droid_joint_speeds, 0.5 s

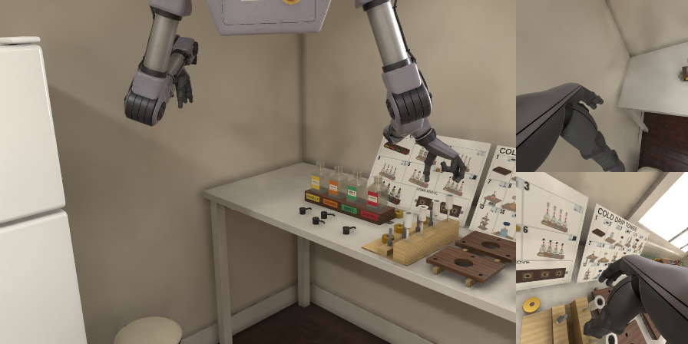R joints -13 19 83 -20 -72 100, 300 -510 199, 0 0 -100, 1 -100 0, 73, tips 15 2 125, 24 88 125, 5 92 125, -11 40 66, -27 38 60. L joints -5 21 128 15 -84 13, 430 331 436, 0 0 -100, -100 0 0, 96, tips 15 12 123, 26 -105 124, 5 -106 125, -16 -106 122, -40 -102 103. Torso joints 772. Base. Camera -1281 -78 703, 95 9 -29, 8 -100 -4

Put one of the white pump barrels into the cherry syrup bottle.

[-0.02, 0.03, -0.20, 0.01, 0.20, 0.08, 0.43, 0.000, 0.013, 0.001, 0.000, -0.009, 0.000, 0.000, -0.015, 0.000, 0.000, 0.000, 0.000, 0.000, 0.000, 0.000, 0.00, 0.00, 0.00, 0.00, 0.00, 0.00, 0.00, 0.000, 0.000, 0.000, 0.000, 0.000, 0.000, 0.000, 0.000, 0.000, 0.000, 0.000, 0.000, 0.000, 0.000, 0.000, 0.000, 0.000, 0.000, 0.000]
